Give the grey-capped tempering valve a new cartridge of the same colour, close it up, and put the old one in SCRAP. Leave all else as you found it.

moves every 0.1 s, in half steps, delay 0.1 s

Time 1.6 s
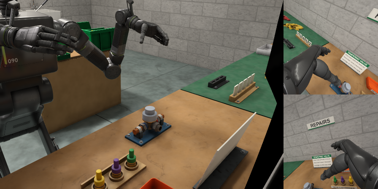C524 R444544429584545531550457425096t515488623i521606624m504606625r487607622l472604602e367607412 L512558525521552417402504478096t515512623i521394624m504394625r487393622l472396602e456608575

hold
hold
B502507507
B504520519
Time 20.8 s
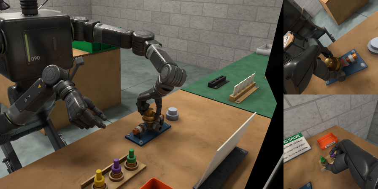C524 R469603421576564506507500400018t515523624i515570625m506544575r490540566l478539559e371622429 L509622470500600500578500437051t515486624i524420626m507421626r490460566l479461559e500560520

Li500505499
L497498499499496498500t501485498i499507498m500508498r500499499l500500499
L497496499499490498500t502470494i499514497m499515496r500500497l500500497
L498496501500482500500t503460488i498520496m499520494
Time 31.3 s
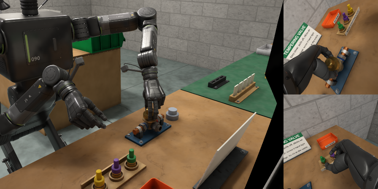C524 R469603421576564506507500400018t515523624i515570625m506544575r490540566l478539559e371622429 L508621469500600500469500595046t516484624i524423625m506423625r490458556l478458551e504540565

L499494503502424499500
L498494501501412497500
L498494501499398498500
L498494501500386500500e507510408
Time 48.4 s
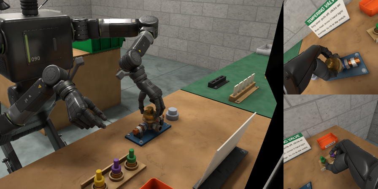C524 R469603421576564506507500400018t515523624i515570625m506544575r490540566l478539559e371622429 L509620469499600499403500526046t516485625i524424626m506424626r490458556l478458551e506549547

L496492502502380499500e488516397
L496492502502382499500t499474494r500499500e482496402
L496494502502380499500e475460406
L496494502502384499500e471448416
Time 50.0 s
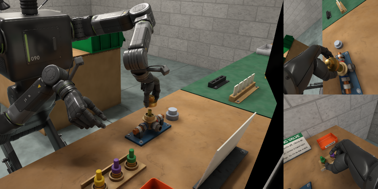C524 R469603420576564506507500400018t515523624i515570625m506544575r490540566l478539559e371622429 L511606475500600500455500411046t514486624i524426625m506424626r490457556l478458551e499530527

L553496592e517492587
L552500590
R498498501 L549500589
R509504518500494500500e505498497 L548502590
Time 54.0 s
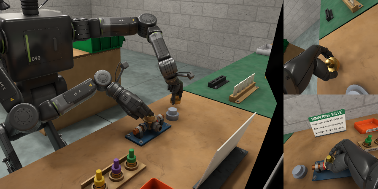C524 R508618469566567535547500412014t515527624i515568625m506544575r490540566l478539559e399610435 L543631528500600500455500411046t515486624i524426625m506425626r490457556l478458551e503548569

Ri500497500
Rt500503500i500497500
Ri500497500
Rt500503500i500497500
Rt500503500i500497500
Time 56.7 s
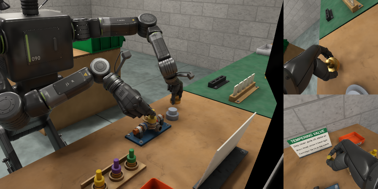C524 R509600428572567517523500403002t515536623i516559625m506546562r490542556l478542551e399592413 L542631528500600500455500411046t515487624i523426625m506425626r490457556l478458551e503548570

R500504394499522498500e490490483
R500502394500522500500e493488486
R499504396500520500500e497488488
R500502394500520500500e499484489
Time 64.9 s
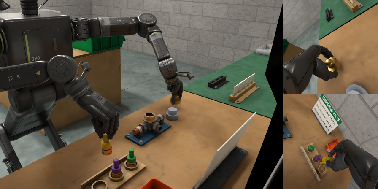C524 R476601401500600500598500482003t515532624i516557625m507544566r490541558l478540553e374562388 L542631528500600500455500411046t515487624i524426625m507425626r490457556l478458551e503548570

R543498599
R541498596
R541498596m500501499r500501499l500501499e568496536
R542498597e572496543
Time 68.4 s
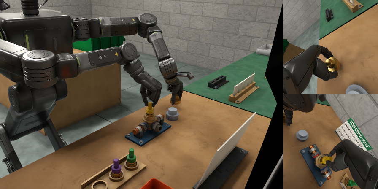C524 R509609469498600500598502480004t515532624i516558625m507545563r490543556l478542551e422561426 L543631528500600500455500411046t515487624i524426625m507425626r490457556l478458551e503548570

R496504502t505531486i506471485
R498510501t504532485i506470484
R497516499i506469484r499501500
R496522500t504531486l500500499
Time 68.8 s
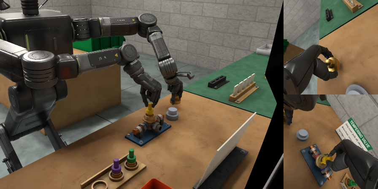C524 R509611470498600500598502480002t515534624i516557625m507545563r490543557l478542552e422562426 L542631528500600500455500411046t515487624i524426625m507425626r490457556l478458551e503548570

R496524500
R497524499
R497520499
R496518500
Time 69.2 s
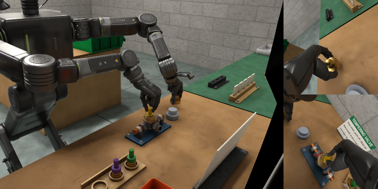C524 R509616469498600500598502480002t515534623i517558625m507545563r489543556l478542551e421565426 L542631528500600500455500411046t515487624i524426625m507425626r490457556l478458551e503548570

R496514500
R497514499
hold
R497506499
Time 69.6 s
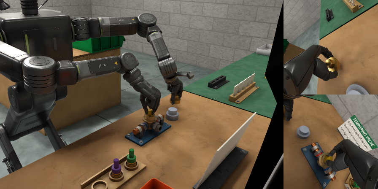C524 R509618470499600500598501480002t515534624i517557625m507545563r489543556l478542551e421566427 L542631528500600500455500411046t515487624i524426625m507425626r490457556l478458551e503548569

R497498499
R496496497
hold
hold
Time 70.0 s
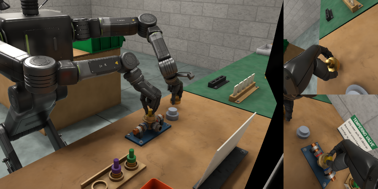C524 R509618470498600500598502480002t515534624i517557625m507545563r489543556l478542551e421566427 L543632528500600500455500411046t515487624i524426625m507425626r490457556l478458551e503548569

hold
Rt504524491i504476489
R497498499500498500500t501508498i501491497
Rt500499500i500501500
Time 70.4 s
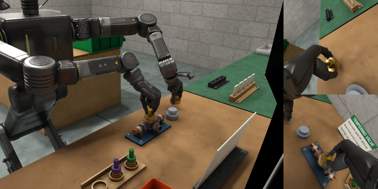C524 R509618470498600500598502480003t515533624i516557625m507545563r489543556l478542551e421566426 L542631528500600500455500411046t515487624i524426625m507425626r490457556l478458551e503548569

Rt500499500
R496498500500498500500t500499500i500502500
R497494499t500499500i500502500
R498472501500500500500t500495500i500507500m500500502r500499501l500499501e505480502
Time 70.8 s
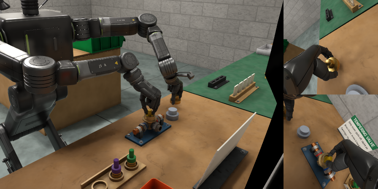C524 R509618469498600500598502481006t515531624i516560626m507545563r489543556l478542551e421566426 L542631528500600500455500411046t515487624i524426625m507425626r490457556l478458551e503548569

R495448498502504499500t500488500i499512500m500501504r500499502e502468495 L497490499
R480438481507516492500t500485500i499516500m500499506r500499503l501498505 L497468499
R463442460515528484500t500483500i499517500m499500506r500498507l501499503 L496442500
R447462439520540477500t500484500i500516499m499499505l501499506 L494418496
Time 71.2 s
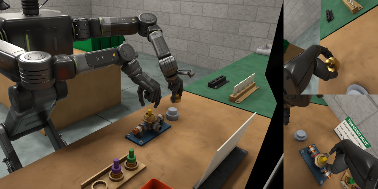C524 R507608467502600504596499474025t515519624i515574626m507545568r490542559l478540554e420562423 L543628528500600500455500411046t515487624i524426625m507425626r490457556l478458551e503547570

R437484428524548471500t500490500m500499505r500500504 L489406487
R433496425526552470500i500506500m500499504r500500502l500499504e426540429 L476416465e499468489
R433498425526554470500r500500502l500500502e425540440 L463436442e505470464
R433496425527554469500 L454460422e511480444
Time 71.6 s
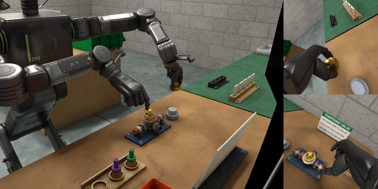C524 R493604450530594517576487436044t515506624i515588625m506544574r490541565l478539559e401569404 L538609521500600500455500411046t515487624i524426625m507425626r490457556l478458551e502540569

R433496425527552469500l501500501 L451482415e512490432
R433500425526552470500 L448494414e511496426
R435500429526552470500 L448494414e507496421
R434498432526552470500 L445496413t501473494e502492417
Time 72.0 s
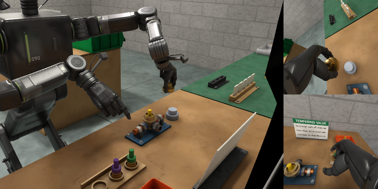C524 R480603434557580517543488410044t515506624i515588626m506544574r490541566l479539560e384579396 L528607502500600500455500411046t515487624i524426625m507425626r490457556l478458551e504538553

R437500433526552472500 L448498414e494482410
R446496442521544474500 L448496414e490482409
R458500454517534481500 L448496414e484482410
R477498475510520489500 L448496414e476478407
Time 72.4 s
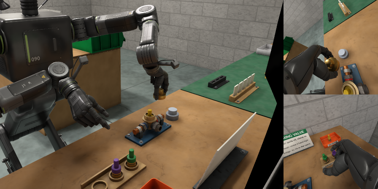C524 R470603423574567508513498401044t515506624i515588626m506544574r490541566l479539560e374586394 L518607486500600501455501411046t515487624i524426625m507425626r490457556l478458551e503536539

R490500494 L452498419
L463510440
L476518465
L489516485
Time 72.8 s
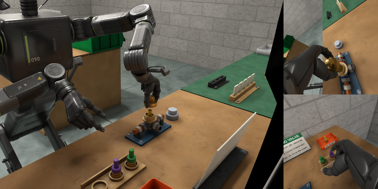C524 R468603420576564506507501400044t515506624i515588626m506544574r490541566l479539560e371588394 L508610470500600501455501411046t515487624i524426625m507425626r490457556l478458551e498535520

hold
hold
hold
hold
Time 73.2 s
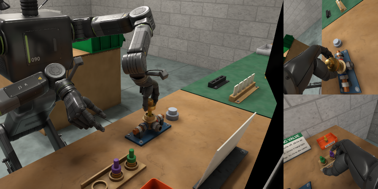C524 R469603420576565506507500400044t515506624i515588626m506544574r490541566l479539560e371588394 L508611470500600500455500411046t515487624i524426625m507425626r490457556l478458551e498536519

hold
R501498502
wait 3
L501502502
L505510502
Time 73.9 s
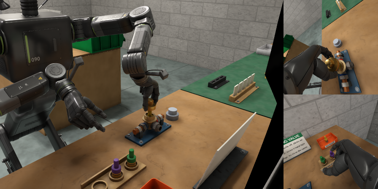C524 R469603420576565506507500400044t515506624i515588626m506544574r490541566l479539560e371588394 L508611470500600500455500411046t515487624i524426625m507425626r490457556l478458551e498536519

L504518503
L501520502
L498520501499500498500
L498518501t502472494i499513497m499514496
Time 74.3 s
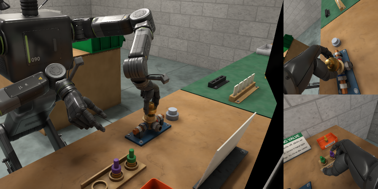C524 R469603420576565506507500400044t515506624i515588626m506544574r490541566l479539560e371588394 L509616470500600500455500411046t515487624i524426625m507425626r490457556l478458551e499539519

L498516501
L499514503
L499512503
L499508503
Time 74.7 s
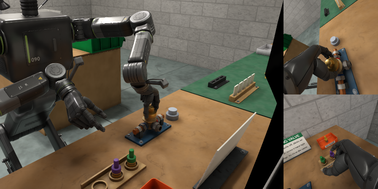C524 R469603421576565506507500400044t515506624i515588626m506544574r490541566l479539560e371588394 L509619470500600500455500411046t515487624i524426625m506425626r490457556l478458551e499541518

L498502501
hold
hold
L500500500500524500500t503471494e499488503
L500500500500550500500
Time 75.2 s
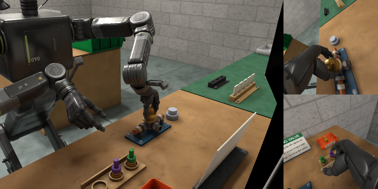C524 R469603421576564506507500400044t515506624i515588626m506544574r490541566l479539560e371588394 L509620470500600500455500411046t514487624i524426625m506425626r490457556l478458551e499542518

L500500500500580500500
L499500498500602500500e514470549
L499500498500614500500
L497500499500616500500e521496585
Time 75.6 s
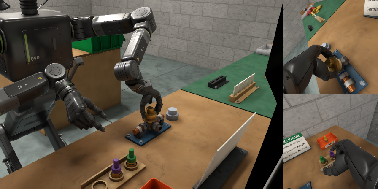C524 R469603421576564506507500400044t515506624i515588626m506544574r490541566l479539560e371587395 L509620469500600500410500456046t514486624i524426625m506425626r490457556l478458551e501535528

L497500499500618500500
L496502500500616500500e518520611
L496500500499618498500
L496500500498614501500
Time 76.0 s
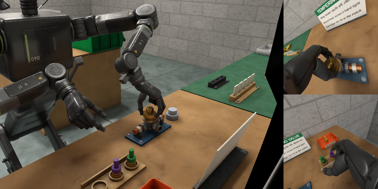C524 R469603421576564506507500400044t515506624i515588626m506544574r490541566l479539560e371587395 L509620469500600501408500540046t515486624i524426625m506425626r490457556l478458551e504537551

L496500502500600500500e493490570
L495502503500586500500
L495502503500576500500e492468515
L495502503498562501500
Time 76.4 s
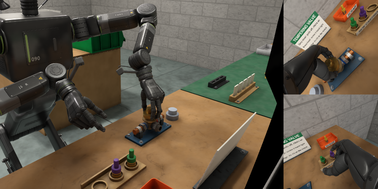C524 R469603421576565506507500400044t515506624i515588626m506544574r490541566l479539560e371587394 L508620469501600501457500590046t515486624i524426625m506425626r490457556l478458551e503533560

L497502504498548501500
L497500504501540502500e500500500
L496500502501540502500e508542516
L496502502500540500500e510564526
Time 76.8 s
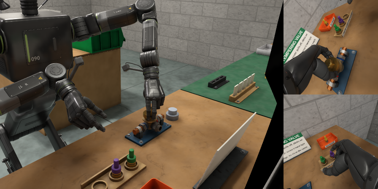C524 R469603420576565506507500400044t515506624i515588626m506544574r490541566l479539560e371587395 L508620469501600500488500599046t515486624i524426625m506425626r490457556l478458551e502530559

L497502504500546500500e507574523
L497500504501558502500
L497500504501568502500
L497500504500578500500
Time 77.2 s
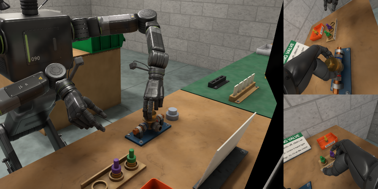C524 R469603421576565506507500400044t515506624i515588626m506544574r490541566l479539560e371587395 L508620469501600500529500596046t515486624i524425625m506425626r490457556l478458551e505547562

L498500505500592500500
L498500505503610501500
L498500505503618501500e501522395
L498500505500618500500
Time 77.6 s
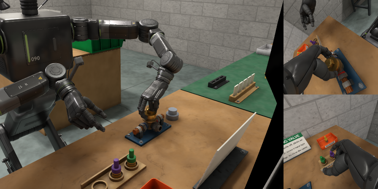C524 R469603421576565506507500400044t515506624i515588626m506544574r490541566l479539560e371587395 L508620469501600500578500562046t515486624i524425625m506424626r490457556l478458551e506553553

L500500504502616499500e487508389
L500500504502616499500e481500390
L502500504504616498500
L502500504504606498500
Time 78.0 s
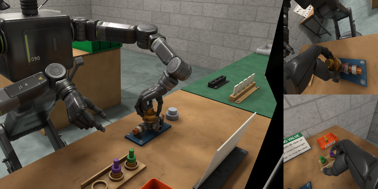C524 R469603421576565506507500400044t515506624i515588626m506544574r490541566l479539560e371587395 L508620470500600498598500481046t515486624i524425625m506424626r490457556l478458551e503555530

L499500503502564499500e486496458
L499498503502524499500
hold
hold
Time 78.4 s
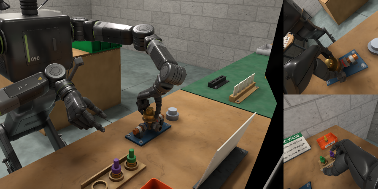C524 R469603420576565506507500400044t515506624i515588626m506544574r490541566l479539560e371587395 L508621470500600500576500436046t515486624i524425625m506425626r490457556l478458551e500554520

L499500503t500480497i499510498m500511497
L500500500499496498500t500494500i500503500m500503500
L499500498499494498500t500501500i500499500m500499500
L501500497500490500500t501501500i500499500m500499500
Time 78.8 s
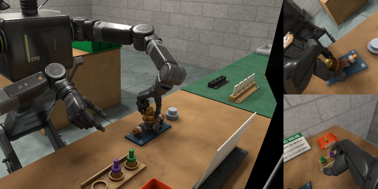C524 R469603421576564506507500400044t515506624i515588626m506544574r490541566l479539560e371587395 L508620470500600500578500437049t515487625i524425625m506424626r490457556l478458551e500554520

L501500497500482500500t501501500i500498500m500498500
L499500498500468500500t501502500i500498500m500498500
L497498499499444498500t500505500i500494500m500494500r500501502l500501501e511500532
L498498501499420498500i499491500m500492499r500503503l500502504
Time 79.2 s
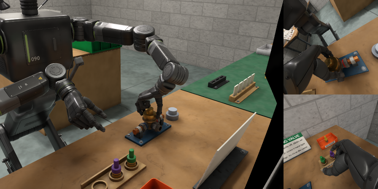C524 R469603420576565506507500400044t515506624i515588626m506544574r490541566l479539560e371587395 L508621470500600500588500452053t516489624i525421625m506420626r490457556l478458551e501555521

L499496503498400501500i499492500m500494499r500502506l501503504e522502583
L499498503498386501500t500501500i499497500m500498499r500500504l501502505
L499496503498380501500r500500503l501500503e516494617
L496496502498380501500t500499500i500501500r500500502l500500503
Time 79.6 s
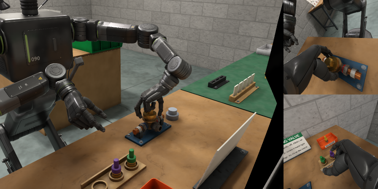C524 R469603421576565506507500400044t515506624i515588626m506544574r490541566l479539560e371587394 L509621470501600500593499536064t515493624i523414625m506414625r490459562l478461556e505554544

L496496502498386501500r500500502l500500503e499478605
L498496501497392499500r500500502l500500502
L497496499497410499500r500500502l501500502
L495498498498430501500r500500502e493464537
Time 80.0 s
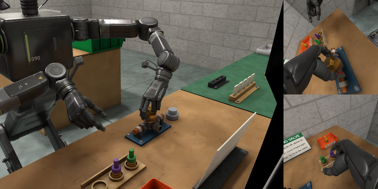C524 R469603421576565506507500400044t515506624i515588626m506544574r490541566l479539560e371587395 L509621470500600500547500588063t515492624i523414625m506414625r490459564l478461559e505551559

L497498499500442500500
L498496501500444500500r500501501e495448504
L496498502500444500500e495454498
L496496500500448500500e497478499
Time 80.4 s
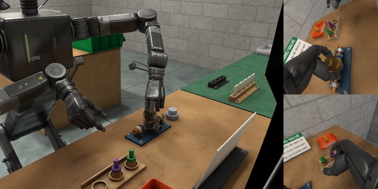C524 R469603421576565506507500400044t515506624i515588626m506544574r490541566l479539560e371587395 L509621470500600500500500600063t515492624i523414625m506414625r490460566l479461560e504539564

Re502502499 L496498500500450500500e499508507
L499496498500450500500e499530512
L500496500499448498500
L498498501499438498500
